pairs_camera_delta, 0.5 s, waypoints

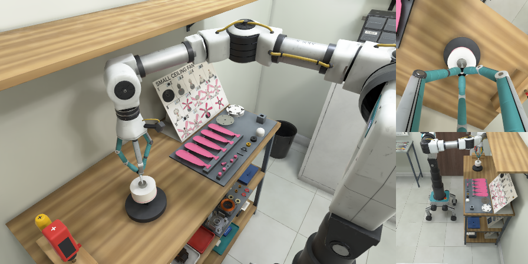R -181 115 765, 0 79 61, -60 49 -64, 8, tips 0 -9 199, 8 5 200, -11 6 200. Base. Camera 1544, 0 -79 -61

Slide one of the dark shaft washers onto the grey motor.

position x=+0 y=+6 z=+3 rotation rx=+0.3 ry=-1.2 rz=+1.4 grip=-8 thumb thumb_x=+0 thumb_y=+6 thumb_z=-2 index index_x=-8 index_y=-6 index_z=-4 middle middle_x=+9 middle_y=-5 middle_z=-4 | base forward=+0 left=+0 turn_left=+0.0
